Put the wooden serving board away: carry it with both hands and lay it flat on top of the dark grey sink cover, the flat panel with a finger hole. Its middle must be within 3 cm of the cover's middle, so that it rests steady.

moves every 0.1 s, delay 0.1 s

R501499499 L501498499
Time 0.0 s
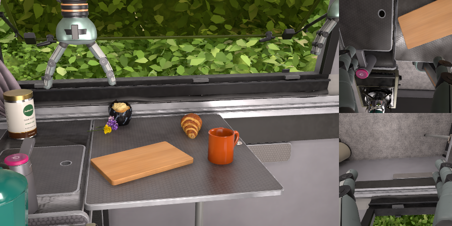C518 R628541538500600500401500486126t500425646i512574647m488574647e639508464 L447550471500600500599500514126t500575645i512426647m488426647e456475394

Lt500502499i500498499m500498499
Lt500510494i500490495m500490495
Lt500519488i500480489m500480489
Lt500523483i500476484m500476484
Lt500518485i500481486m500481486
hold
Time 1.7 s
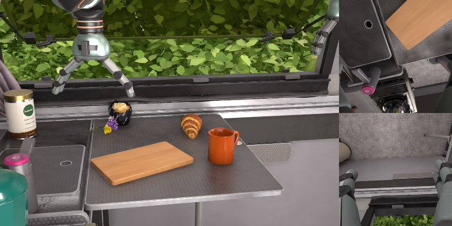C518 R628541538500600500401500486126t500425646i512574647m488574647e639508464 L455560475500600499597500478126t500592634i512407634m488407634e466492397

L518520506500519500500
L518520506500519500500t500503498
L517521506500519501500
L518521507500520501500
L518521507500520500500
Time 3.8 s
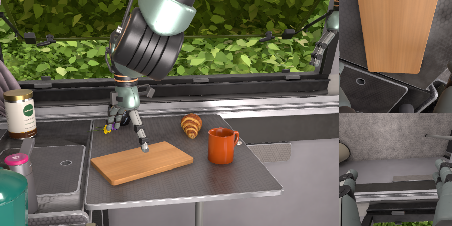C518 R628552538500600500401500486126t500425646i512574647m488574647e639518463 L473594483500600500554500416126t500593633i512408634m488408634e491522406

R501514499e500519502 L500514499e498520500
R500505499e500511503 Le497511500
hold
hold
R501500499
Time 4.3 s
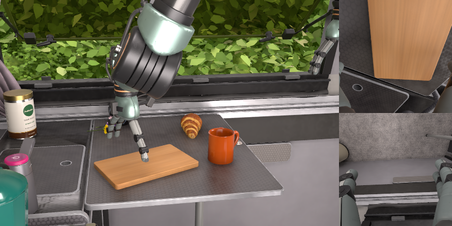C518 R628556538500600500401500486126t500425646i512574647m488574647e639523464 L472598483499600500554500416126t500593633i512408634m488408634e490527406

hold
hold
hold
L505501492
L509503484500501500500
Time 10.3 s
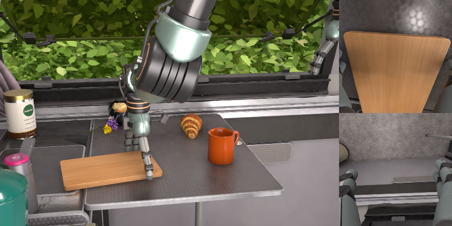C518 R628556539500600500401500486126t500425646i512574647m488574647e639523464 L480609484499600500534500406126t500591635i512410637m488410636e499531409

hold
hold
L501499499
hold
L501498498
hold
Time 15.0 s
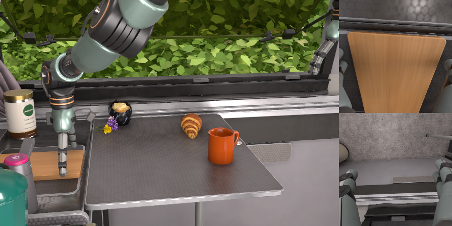C518 R628556539500600500401500486126t500425646i512574647m488574647e639523464 L432604484500600500515500401126t500590636i512411637m488411637e477514426

L521469502
L532473504
L535480504
L532486504
L522491503
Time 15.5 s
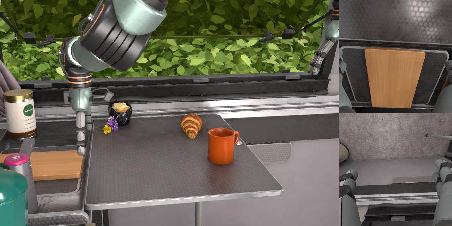C518 R628556538500600500401500486126t500425646i512574647m488574647e639523464 L444593486499600500515500401126t500591635i512410637m488411637e477517415

L511495501
hold
L501499499
hold
hold
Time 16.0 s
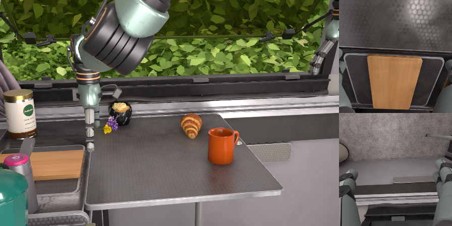C518 R628556538500600500401500486126t500425646i512574647m488574647e639523464 L448591486500600500515500401126t500591635i512410637m488411637e478518413

hold
hold
hold
hold
hold
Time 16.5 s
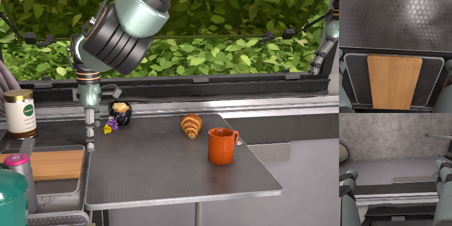C518 R628556538500600500401500486126t500425646i512574647m488574647e639523464 L448591486500600500515500401126t500591635i512410637m488411637e478518413

hold
hold
hold
hold
hold
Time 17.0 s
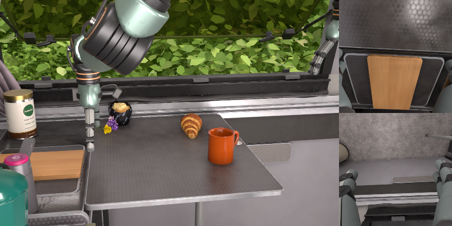C518 R628556538500600500401500486126t500425646i512574647m488574647e639523464 L448591486500600500515500401126t500591635i512410637m488411637e478518413

done
